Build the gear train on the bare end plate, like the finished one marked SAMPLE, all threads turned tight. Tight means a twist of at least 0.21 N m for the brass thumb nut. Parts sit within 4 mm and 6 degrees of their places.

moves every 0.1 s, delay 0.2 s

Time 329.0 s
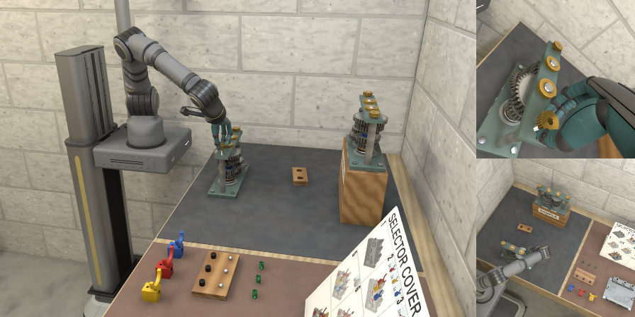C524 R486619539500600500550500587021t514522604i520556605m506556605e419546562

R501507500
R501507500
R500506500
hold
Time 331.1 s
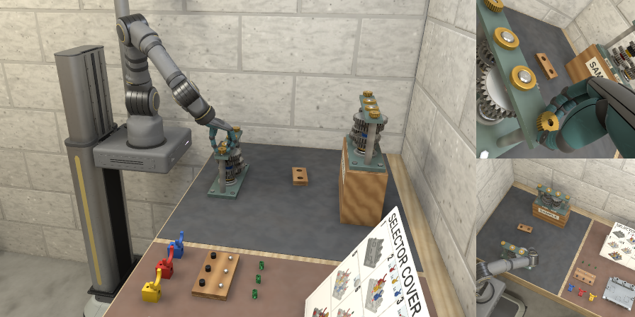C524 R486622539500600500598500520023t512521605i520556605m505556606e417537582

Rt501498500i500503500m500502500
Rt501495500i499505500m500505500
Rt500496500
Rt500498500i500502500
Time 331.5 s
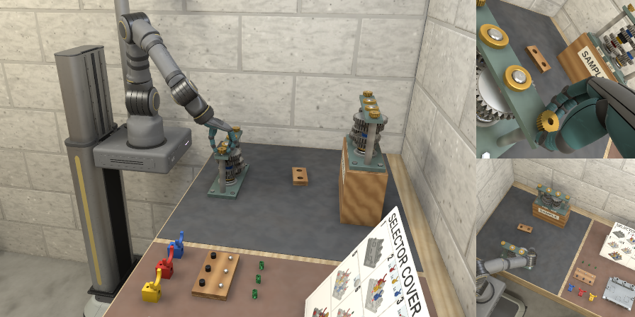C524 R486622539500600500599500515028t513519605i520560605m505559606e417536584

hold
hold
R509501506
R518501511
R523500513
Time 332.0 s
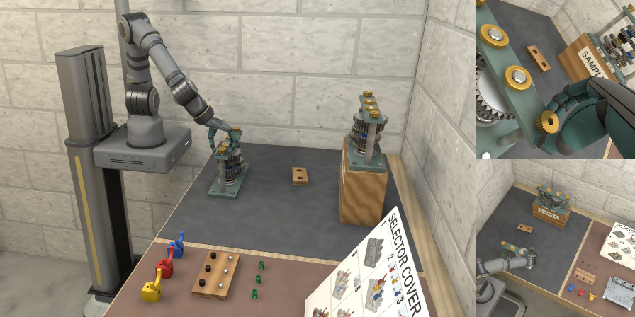C524 R487622540500600500599500515033t513516605i520562605m506562606e417536584

R525499510
R527498501t502510499
R527497491t500517499
R517498479t495521499
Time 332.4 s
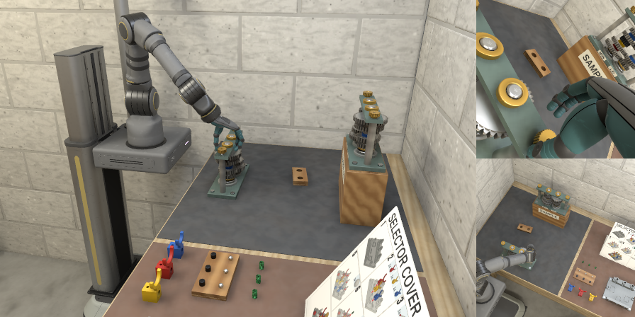C524 R493622543500600501599500515047t518502605i520562605m506563606e419537582

R501500471499500500500t490517498
R486503478t493508499
R479503491t498498500
R479503505t500494501
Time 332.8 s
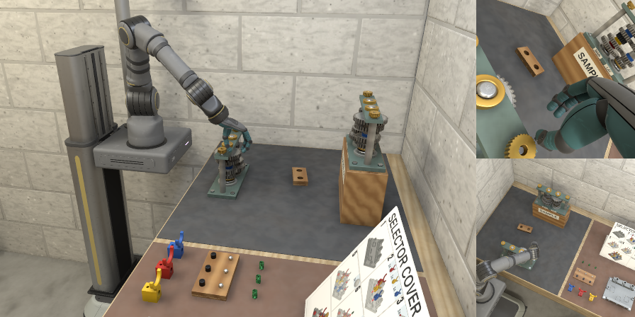C524 R496622536500600500599500515026t513524603i520562605m506563606e419539576

R484501513t501493501
R492501518t501494501
R501501521t504494501
R511500520t508498501
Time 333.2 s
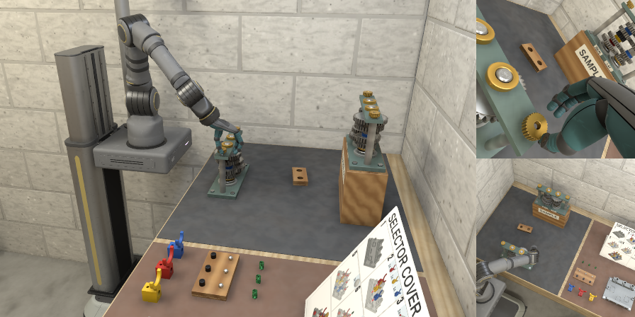C524 R490622539500600499599500515035t506515604i520562605m506563606e418537581

R519499515t511503501
R525498504t512510500
R527497493t509518500
R517498480t502524499
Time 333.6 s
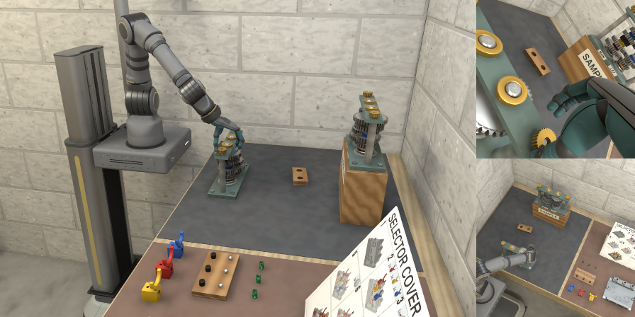C524 R493622543499600500599501515051t517499604i520562605m506563606e419537582

R502500472t494522499
R487503477t492513498e493503488
R479503491t494503500e491499501
R479502505t495495501
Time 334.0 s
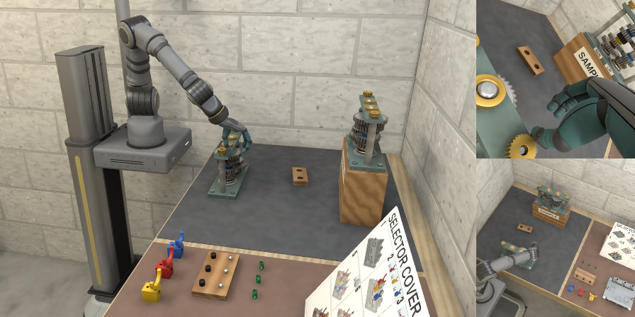C524 R496622536500600500599500515026t518523603i520562605m506563606e419539576

R484502514t496491502
R492501519t499488502
R501501522t504488502
R510500520t508492501
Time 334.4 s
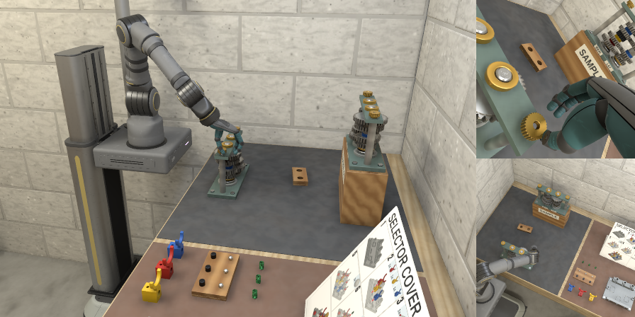C524 R490622539500600499599500515034t504516604i520562605m506563606e417537580

R518500515t512499501
R524498504t513507501
R527497493t511516500
R518498481t503522500
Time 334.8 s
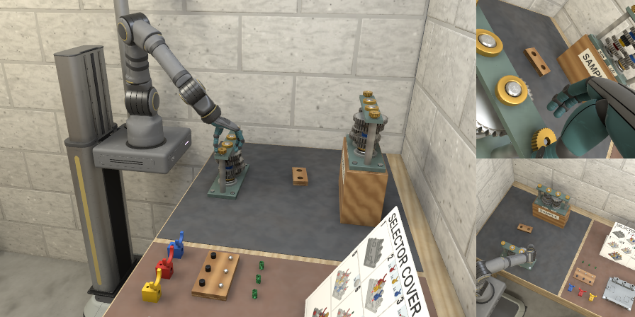C524 R493622543499600500599501515052t515498604i520562605m506563606e418537581

R504500473t495524499
R488502476t490517499
R479504488t491507499
R479503504t492502500
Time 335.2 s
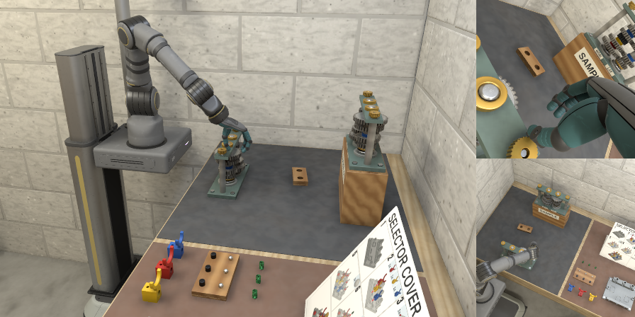C524 R496622536500600500599500514027t521523603i520562605m506563606e418539575

R483502514t493496501
R491501519t496491502
R499501521t501486503
R509501520t506484504
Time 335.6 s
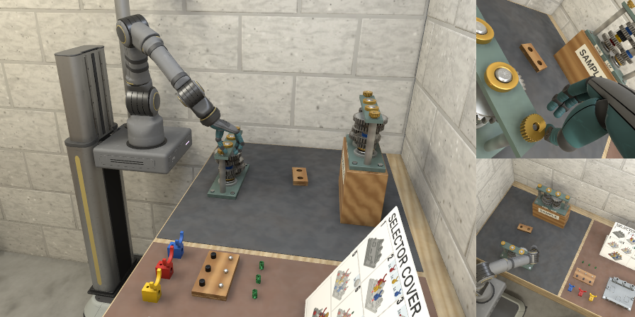C524 R491623538500600499599500515019t505531601i520562605m506563606e417537580

R516500516t510484504
R521498508t515487504
R522498498t520491504
R512499487t524495503
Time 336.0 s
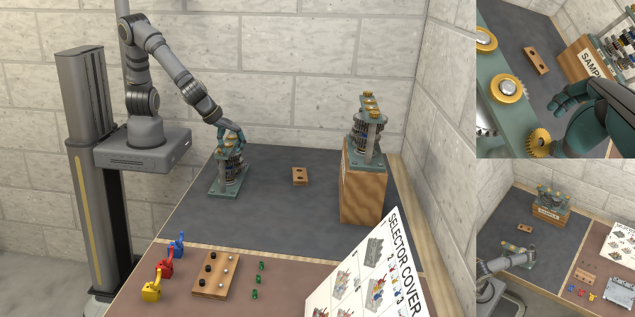C524 R494622541500600499599500515035t495515602i520562605m506563606e418537580

R499502479t525498501
R486503483t521500500
R479504492t515499499
R478504505t509495500
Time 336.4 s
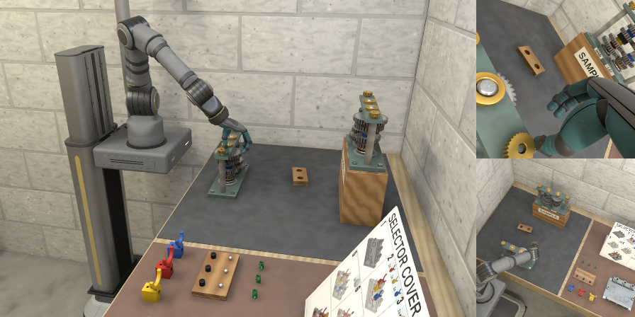C524 R496622536500600500599500515032t518518604i520562605m506563606e418539575

R481503516t507491501
R491502523t507491501
R501502524t507497500
R511501519t505503500
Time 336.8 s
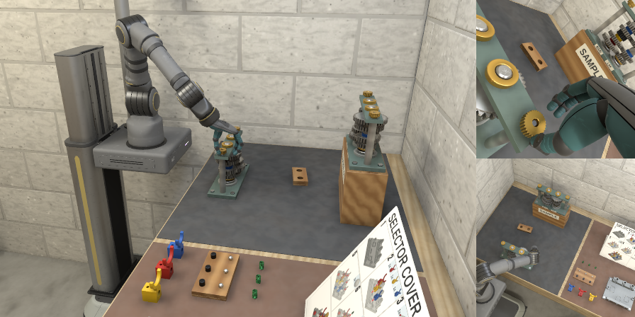C524 R490623538500600500599500515041t520509605i520562605m506563606e417537580

R514500513t499504500
R508500512t492505500
R498500511t490505500
R485500503t491504500
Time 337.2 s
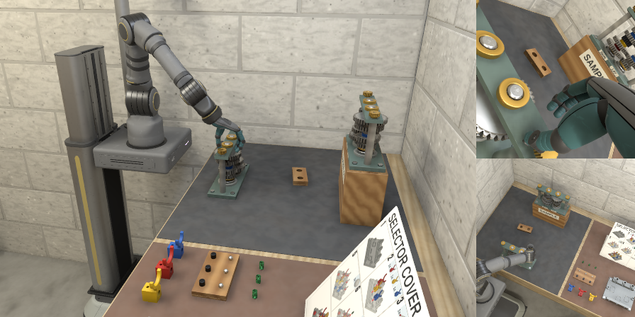C524 R493623544500600500599500515037t522513605i520562605m506563606e418537583

R477500493
R481499485
R490499483
R498499486
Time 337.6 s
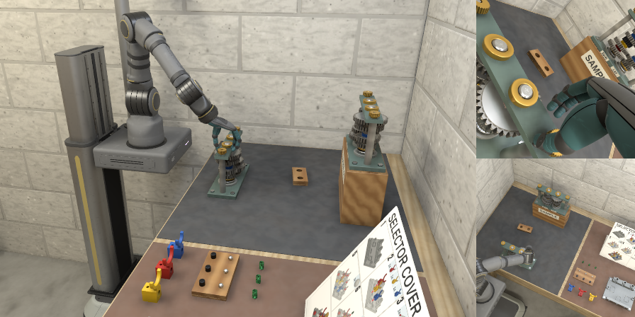C524 R487623543500600500599500515034t513516605i520562605m506563606e418536587

R501499491
hold
R501500498
hold
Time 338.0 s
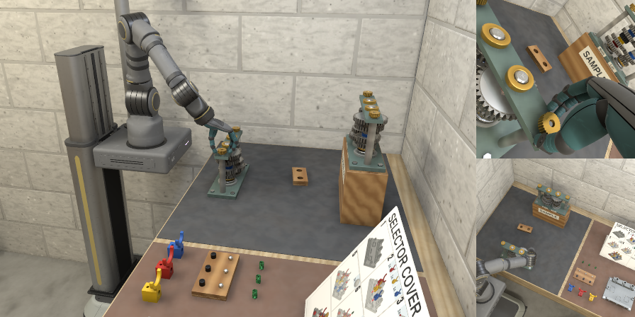C524 R487623540500600500599500515033t513516605i520562605m506563606e417536584

hold
hold
R500499500500494500500e496502493
R499498500500486500500
R500498500500467500500
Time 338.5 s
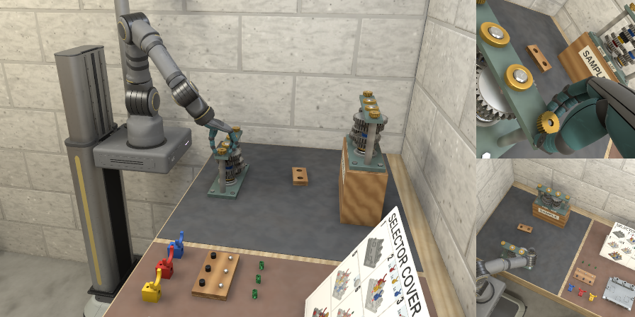C524 R487623540500600500599500515033t513516605i520562605m506563606e417537583

R500499500500448500500
R500500499500435500500
R500501498500430500500
R500501498500428500500
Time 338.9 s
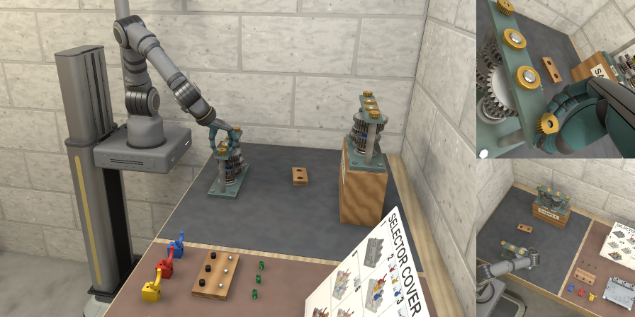C524 R487622540500600500585500553033t513516605i520562605m506563606e415542569

R500501499500428501500
R500501499500428501500
R500501500500428501500t500504500i500498500m500496500
R500500500499427501500t500506500i500495500m500494500
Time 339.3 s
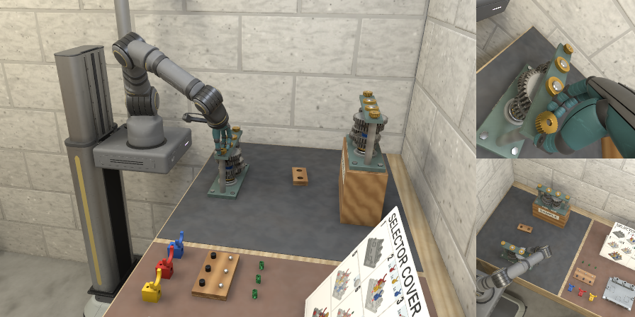C524 R487622539501600500519500598033t513516605i520562605m506563606e424554553

R500500501499427501500
R500499501499429501500t500505499i500495500m500495499
R501499501500437501500i500499500m500498499
R501499500500464501500t500509497i499497499m500496498
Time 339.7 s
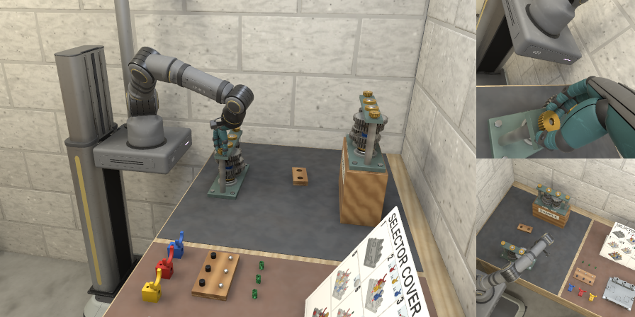C524 R486623539501600500432501574024t513521605i520558605m505558606e435561551

R501499500500495500500t500515495i499495498m500493497
R500499500500522500500t500517495i499492498m500491497
R499499500500538500500e488501493
R500499501500551500500
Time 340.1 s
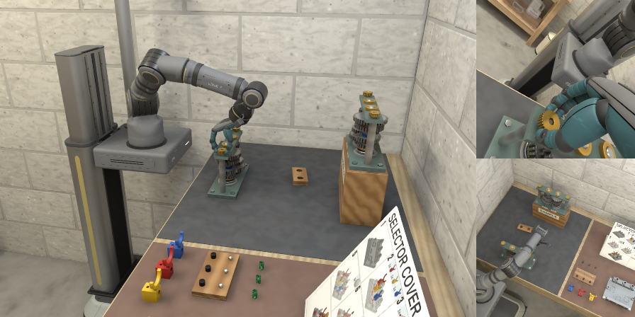C524 R487623539500600500415500553022t514523604i520557605m506557605e438561552

R500499501500562500500m499491497
R500498501500569500500
R500498500501572500500
R501498500501573499500
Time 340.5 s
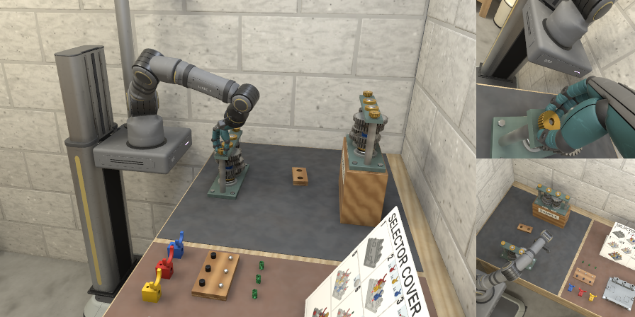C524 R486623539500600499459501591021t513523604i520556605m506557605e430559551

R501499500501573499500
R501499500501573499500
R501499500501573500500
R501499500500573500500
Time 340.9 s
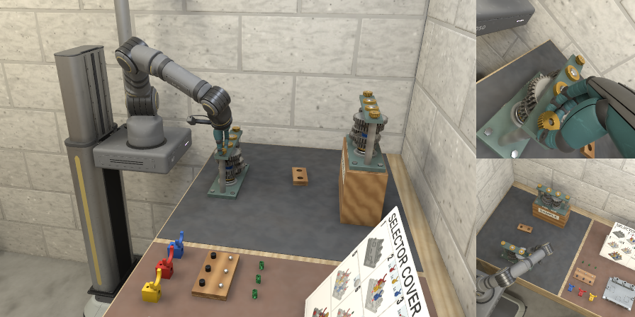C524 R486623539500600500540500592021t513522604i520556605m505556605e418548559

R502499500500573500500
R501499500500573500500
R501499499500574500500
R501499499500574500500t502518494i499495498m500493497
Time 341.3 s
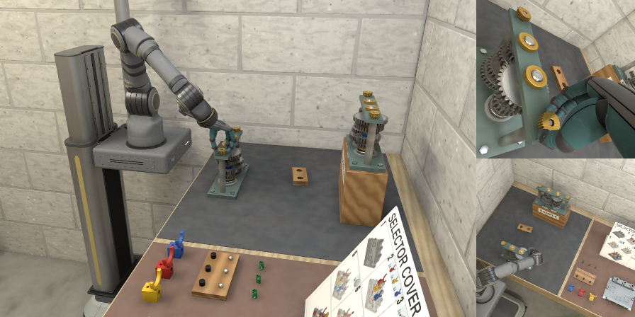C524 R486623540500600500595500532021t513522604i520555605m505556605e416537581

R501498499500573499500e533503584
R501497499499570499500
R501498499499568499500
R501499499500568500500e569557588
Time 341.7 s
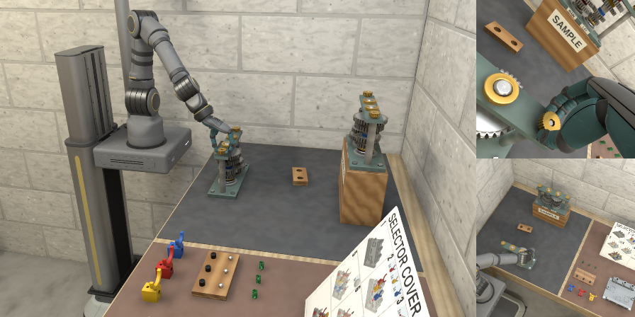C524 R486623540500600501587501451021t512523604i520556605m505557605e426536608

R501500498500569500500e570574575
R500500498500571500500t503516495m499491496
R500499498499573500500
R500500499499574501500e555572505
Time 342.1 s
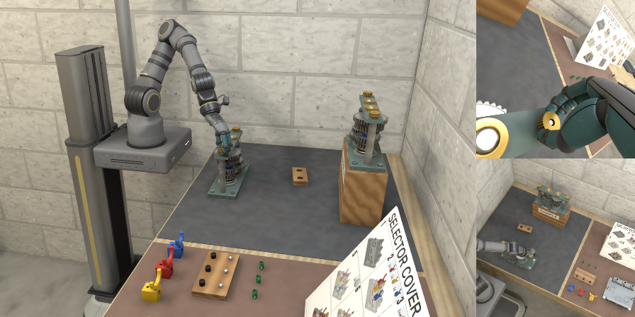C524 R487623540500600501528501404021t512523604i520556605m505557605e449557634

R500500499500574501500e544543480
R499500499500574501500e536517461
R499499499500574501500t502515496m500493498
R499499500500574501500t501507499i499498500m500497500e529502442
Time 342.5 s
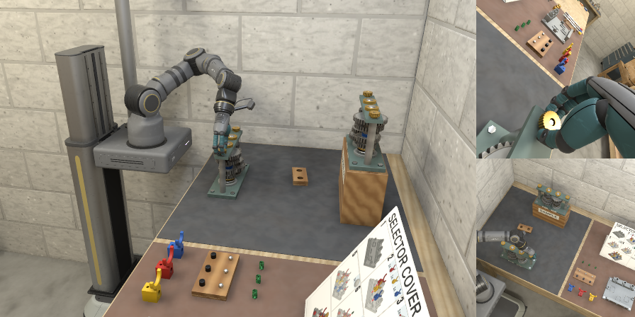C524 R487623540501600501448501414021t513523604i520556604m505557605e465575632

R500499500500573501500t499500500i500501500m500501500e522496437
R500498500501557500500t500499500
R500498500501534500500t500499500i500502500m500502500
Rt501499500i500503500m500502500
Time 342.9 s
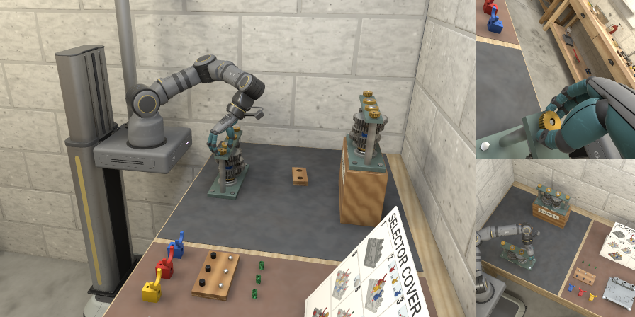C524 R487624539500600499402500481023t512521604i520557605m505557605e473576613

R500497501t501498500i500504500m500504500
R500497500500501500500t501497499i500502500m500502500
R500498500i501500500
Rt500498500i500500501m500501500
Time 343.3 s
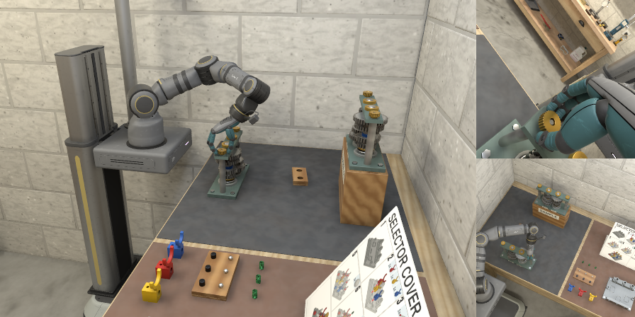C524 R486623539500600500400500501029t512519604i520560605m505560605e473575610

R500499500500498500500i500501500
R500499500500491500500i499502500
R500499500500483500500m501501500
R499499500500475501500e491490520
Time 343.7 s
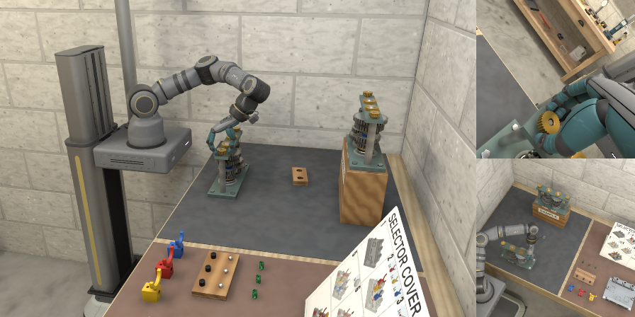C524 R486623540500600500400500500032t513517604i520561605m505562605e473575611

R499499500500469501500
R500500500500461500500
R500500500500453500500
R500499500500443500500
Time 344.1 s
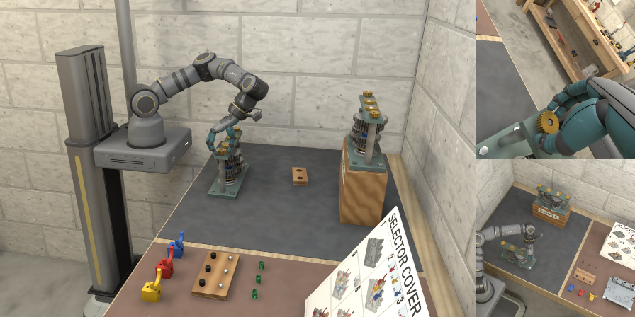C524 R486623540500600500406500466033t513517604i520562605m506562605e470572618

R499499500500435500500
R499499500500430500500
R499500500500428501500
R500500499499427500500
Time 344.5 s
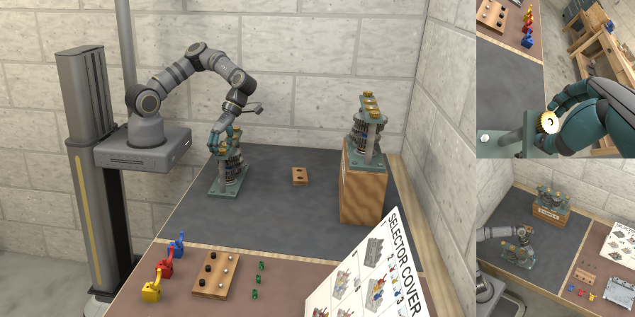C524 R486623540500600501441501419033t513517604i520562605m506562605e457561629

R500500499499428500500
R501500499499433500500
R501501499499438500500
R501502499500445500500e444474436
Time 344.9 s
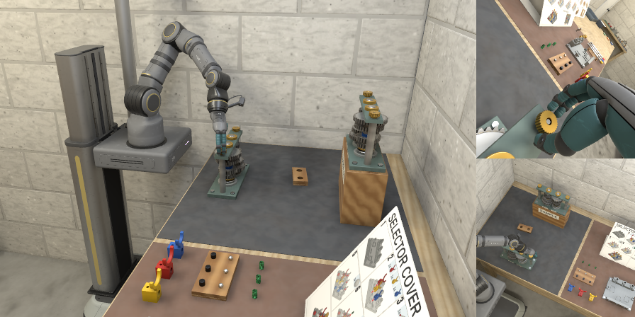C524 R486622540500600501519501402033t513517604i520562605m506562605e434542621

R500505499500450501500
R499505498500454501500
R500503498500452501500
R501501498499445500500
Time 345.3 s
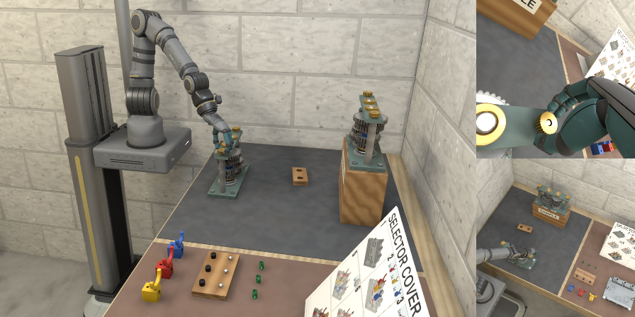C524 R486622540500600501573501432033t513517604i520562605m506562605e418535603

R502499498499436499500
R502498498499430498500
R502498498500428498500i500501500
R501499498500427499500t500508499i500498500m500497499
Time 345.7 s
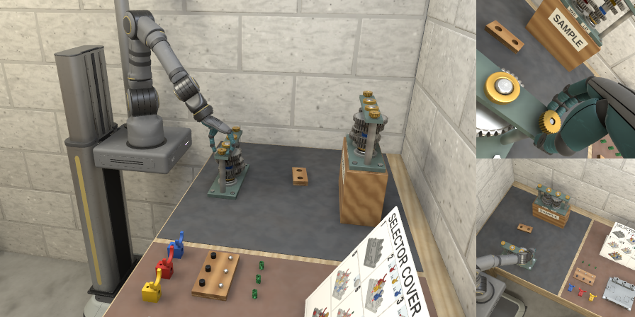C524 R486623540499600500600501499033t513517604i520562605m506562605e420536590

R500500499500434499500t500501500m500498500
R499500499501455500500t501509499i500496500m500496500
R500500500501477500500t500498501i500500501m500500501
hold
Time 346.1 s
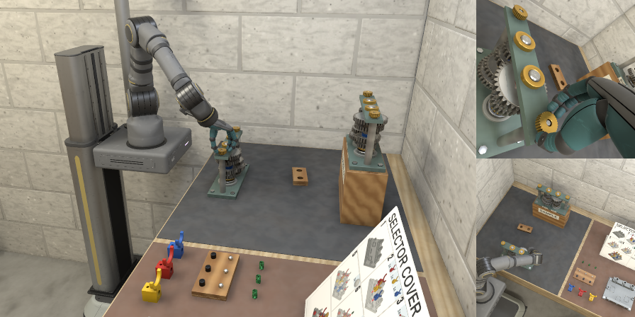C524 R487623539500600500574500567028t513520604i520560605m506560605e425541574

R501500501500498500500t499497500i500498500m500497500
Ri500494500m500495500
hold
Ri500495500m500495500
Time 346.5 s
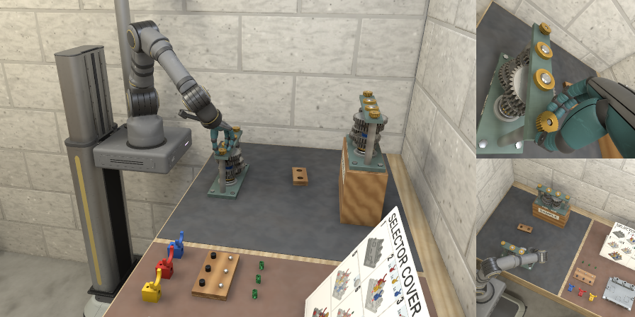C524 R487623539500600500569500572028t513518605i520559605m506559605e426541572

Rt501511498i500495498m500496498
Rt503526492i498488496m499489495
Rt505538483i497482493m499483491
Rt505538481i497481492m499482490
Rt505538481i497479491m499480490
